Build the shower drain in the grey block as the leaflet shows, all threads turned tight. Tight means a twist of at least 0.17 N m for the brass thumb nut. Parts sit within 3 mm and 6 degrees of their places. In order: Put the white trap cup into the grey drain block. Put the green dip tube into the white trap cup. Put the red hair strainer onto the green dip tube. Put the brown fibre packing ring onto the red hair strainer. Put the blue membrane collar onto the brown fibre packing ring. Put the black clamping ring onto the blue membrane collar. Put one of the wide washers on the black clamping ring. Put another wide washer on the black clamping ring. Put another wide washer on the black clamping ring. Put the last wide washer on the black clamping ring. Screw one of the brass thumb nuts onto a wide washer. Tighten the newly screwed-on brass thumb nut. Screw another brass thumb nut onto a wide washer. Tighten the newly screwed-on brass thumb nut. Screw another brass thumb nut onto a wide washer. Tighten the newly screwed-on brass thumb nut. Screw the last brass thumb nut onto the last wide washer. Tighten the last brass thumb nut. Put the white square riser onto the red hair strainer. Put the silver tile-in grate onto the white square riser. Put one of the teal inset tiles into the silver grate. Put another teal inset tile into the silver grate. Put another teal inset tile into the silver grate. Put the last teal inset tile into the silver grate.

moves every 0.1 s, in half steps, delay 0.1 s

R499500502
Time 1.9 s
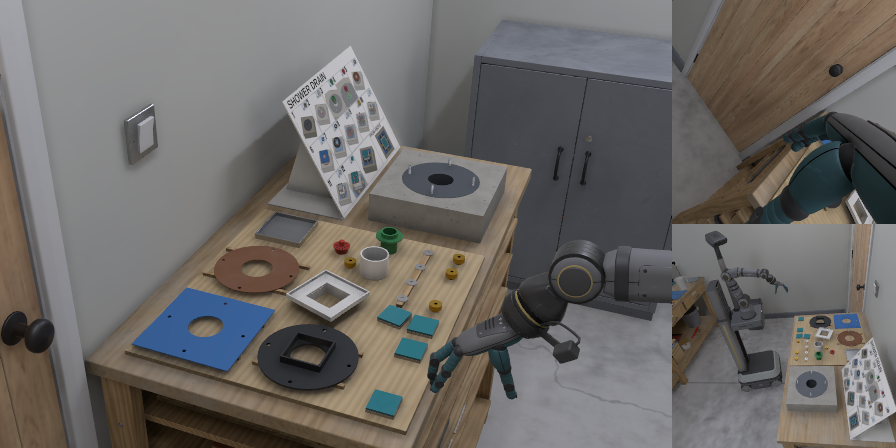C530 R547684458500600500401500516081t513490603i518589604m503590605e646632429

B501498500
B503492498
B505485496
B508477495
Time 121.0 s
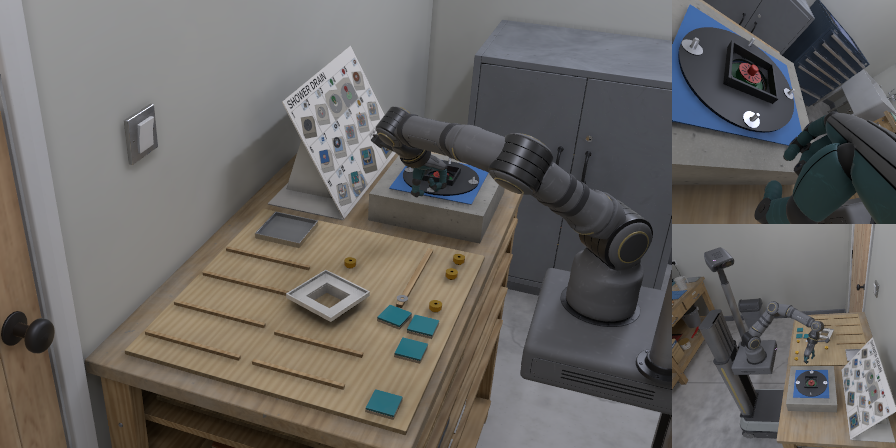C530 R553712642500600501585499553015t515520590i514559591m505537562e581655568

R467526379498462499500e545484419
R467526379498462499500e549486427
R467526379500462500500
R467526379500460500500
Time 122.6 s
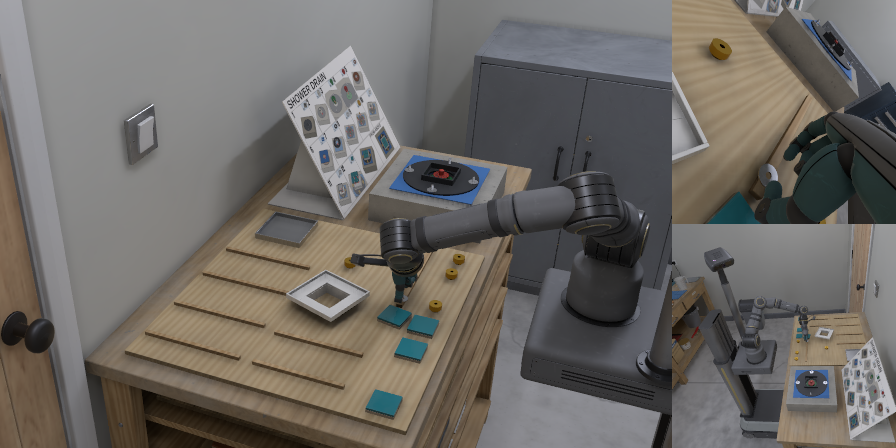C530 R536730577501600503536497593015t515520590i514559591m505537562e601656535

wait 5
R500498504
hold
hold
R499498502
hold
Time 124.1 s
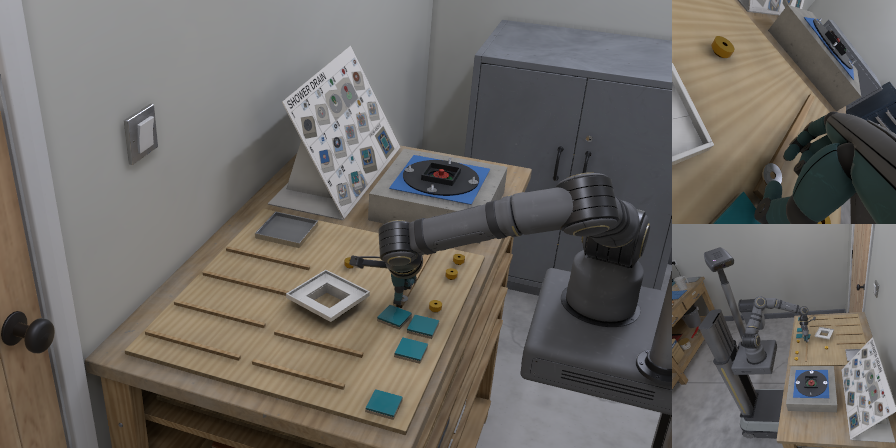C530 R536731577501600502536498593015t515520590i514559591m505537562e600657535

hold
hold
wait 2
Rt500505500i500495500
hold
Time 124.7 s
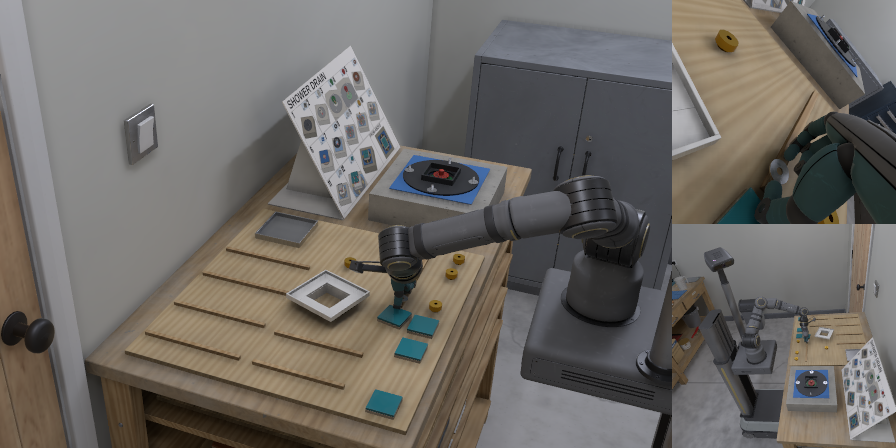C530 R536733577501600502536497593015t515520590i514559591m505537562e600658535

hold
Ri501495500
hold
Rt499498499i500499499
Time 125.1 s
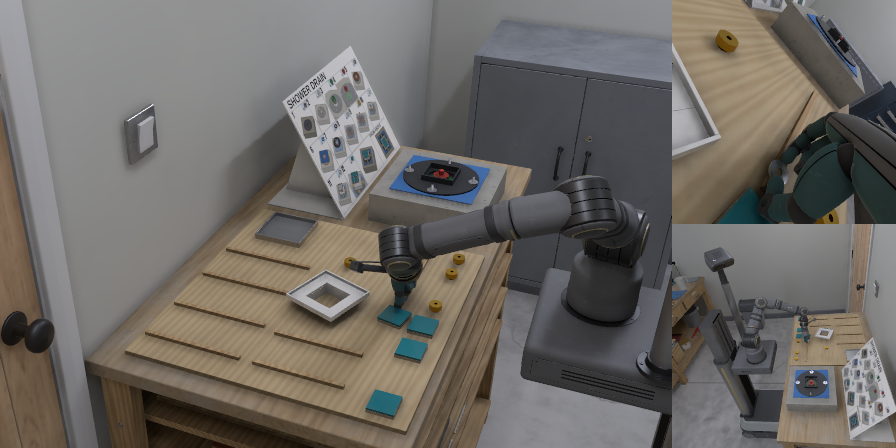C530 R536733577501600502536497593009t515524591i515554592m505537562e600658535

Rt500501498i500498498m500500498
R501502503t500502498m500500497
Rt500503499i500497499
R501502503m500500497
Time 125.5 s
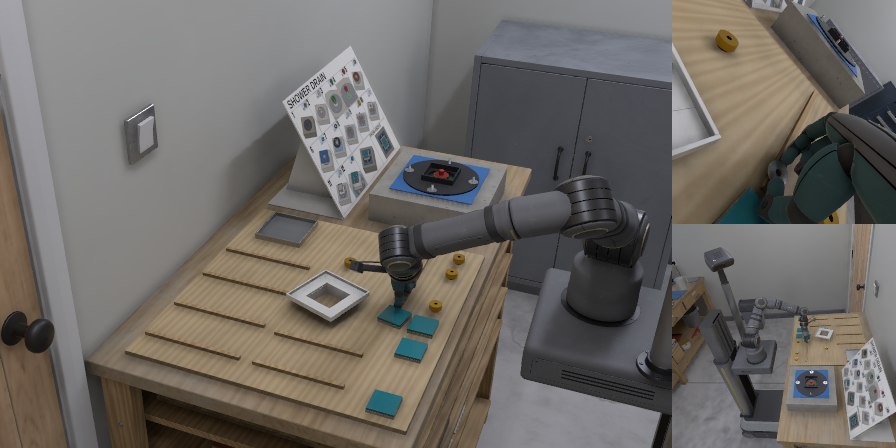C530 R536733577501600502536498593009t514523590i515553591m505537561e600658535

R499502502i501496499m500500497
hold
Rm500500497
hold
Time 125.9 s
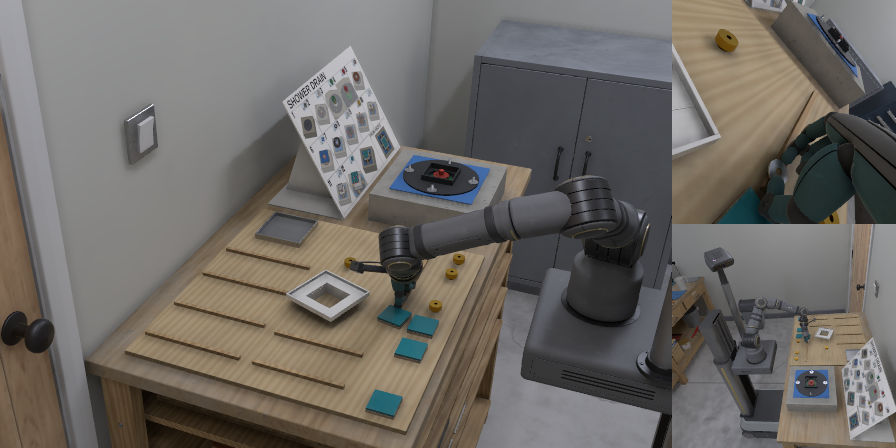C530 R536734577501600502536497593009t514524590i515554591m505537557e600658535

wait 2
R499500502
R499496502
R499490502
R500482504
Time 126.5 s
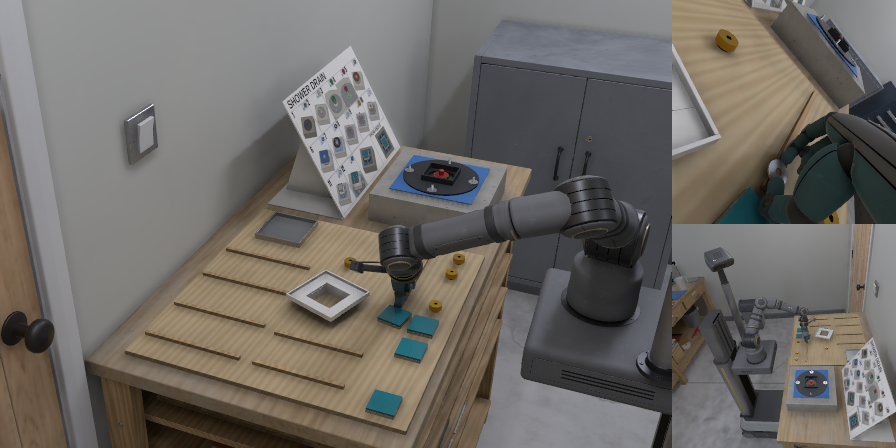C530 R536733577501600502536498593009t514524590i515554591m505537555e600658535

R501466507
R504452517497504501500
R512446542497508501500
R523448573498512499500
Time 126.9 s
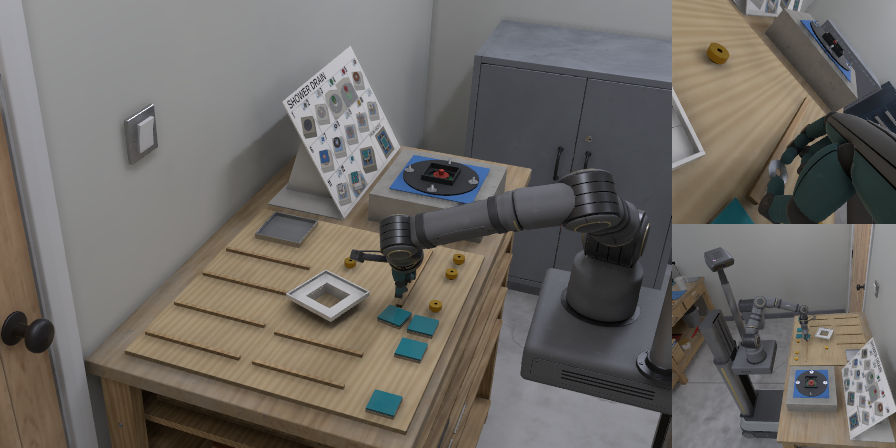C530 R536727578500600502537498593009t514524590i515554592m505537555e601655536

R532458603500516500500
R538470621500520500500
R541478628500522500500
R542482631500524500500
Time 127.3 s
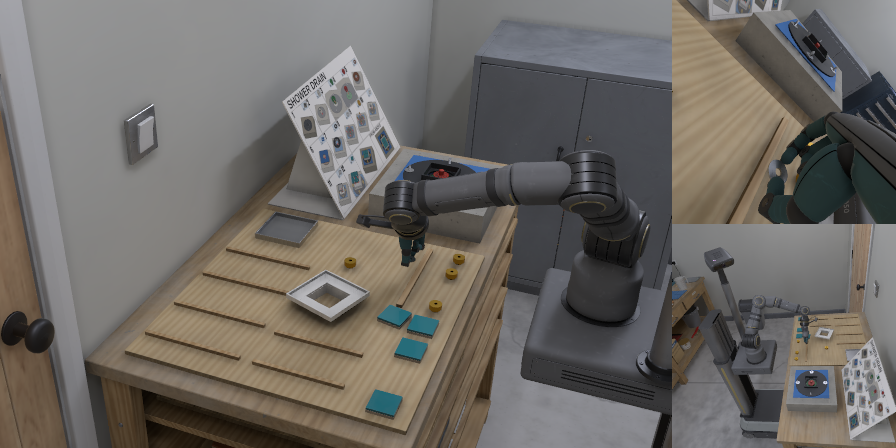C530 R541720596500600501546499589009t514524590i515554592m505537555e601650542

R542482631500526500500
R544482632500528500500
R542484631500528500500
R542484631500528500500
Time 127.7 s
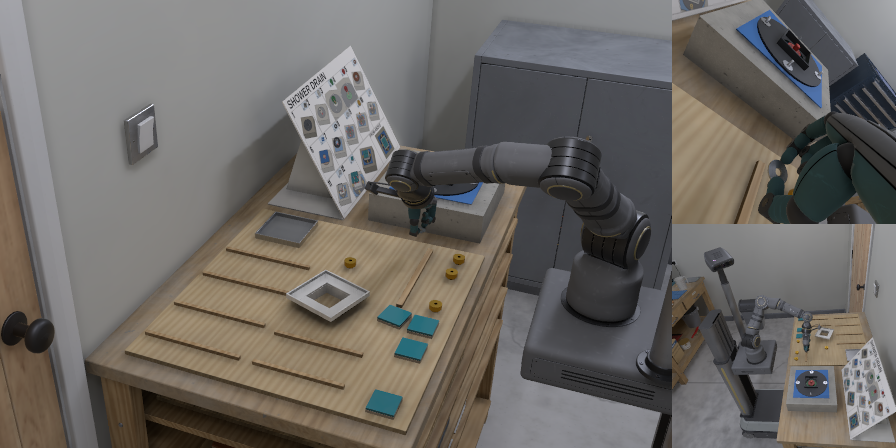C530 R549717618501600501559499581009t514524590i515554592m505537555e596648549

R542484631500528500500
R542482631500528500500
R542482631502528501500
R542482631502528501500
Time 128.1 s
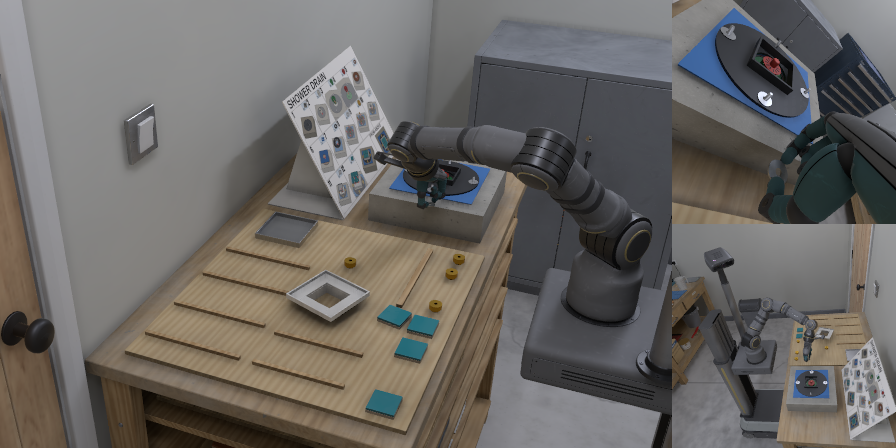C530 R555715641501600500572500569009t514524590i515554592m505537555e588649561

R543484629501528503500
R543484629499528502500
R543484629499526502500
R542484631500524500500
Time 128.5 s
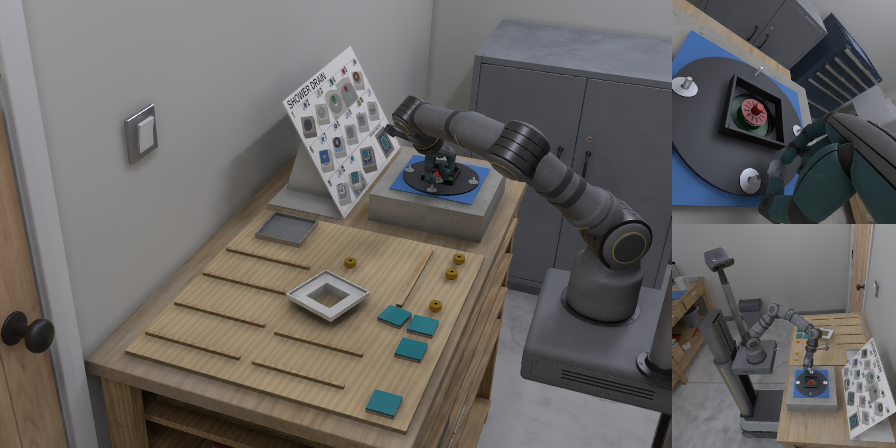C530 R562712663500600500583500556009t514524590i515553592m505537555e581653577

R542484631502522501500
R541488628502520501500
R538500614502518501500
R533512595501514503500
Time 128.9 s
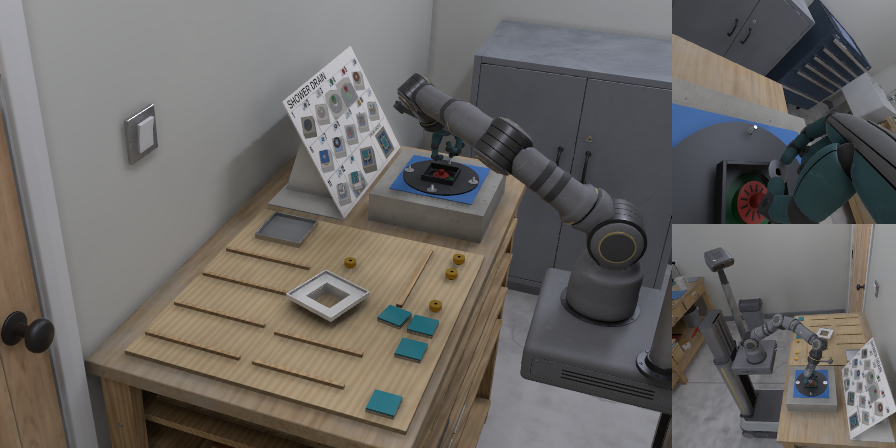C530 R569709686500600500590500545009t514524590i515553592m505537555e580661598

R522526561499510502500
R512530533
R503524512
R500512504502500501500
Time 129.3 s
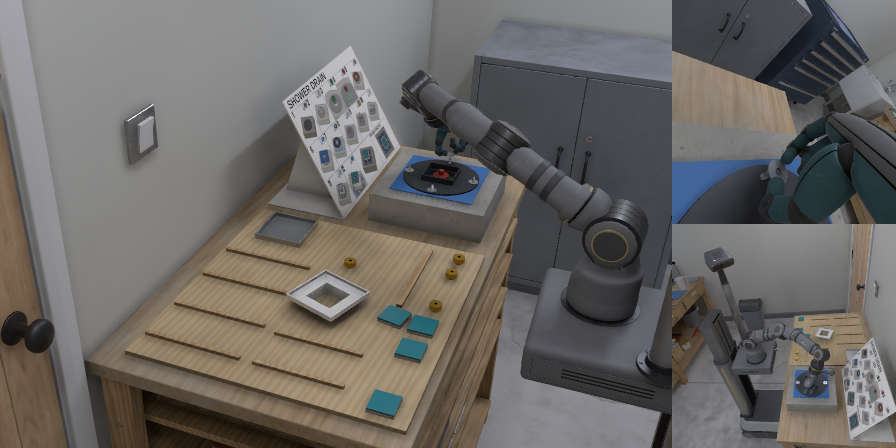C530 R572714696500600499592501539009t514524590i515553592m505537555e583669612

hold
R500500500
hold
hold
R500500500
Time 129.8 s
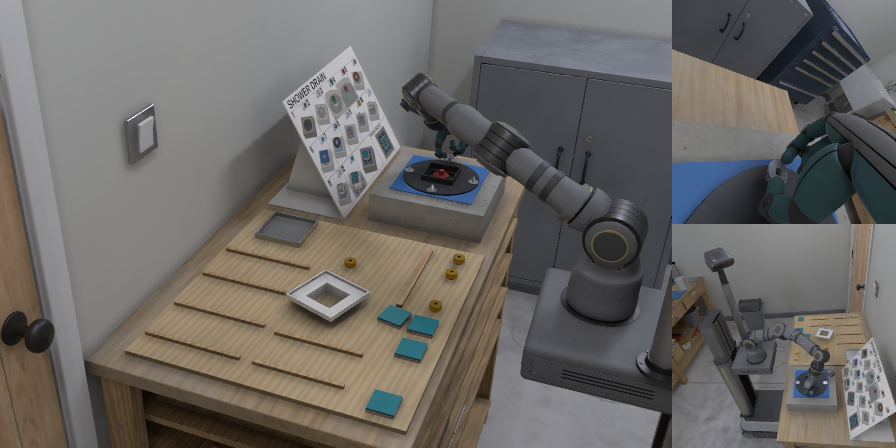C530 R572715696499600500592501539009t514524590i515553592m505537555e582669612

R500502500501500498500
R500504500
R500506500
R500508500
R500510500
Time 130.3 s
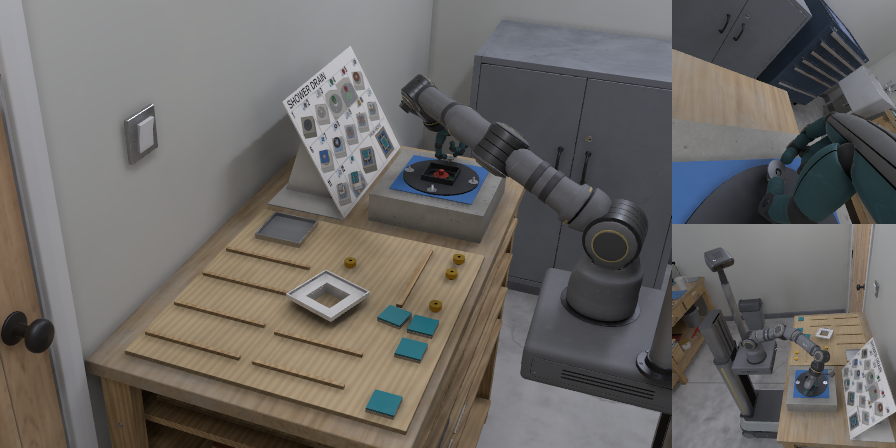C530 R572715696500600500592500539009t514524590i515553591m505537555e582669612

R500512500
R500516500
R500518500
R500520500
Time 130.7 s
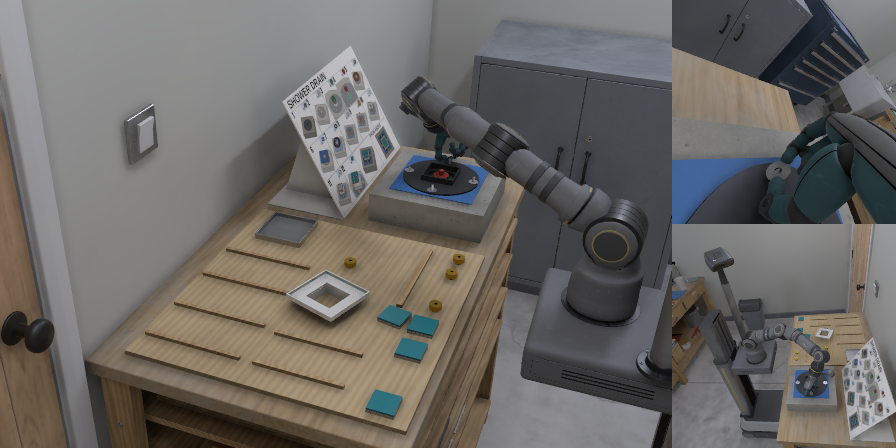C530 R572716696500600501592500539008t514524590i515553591m505537555e582670612

hold
hold
R502510501
R501500503
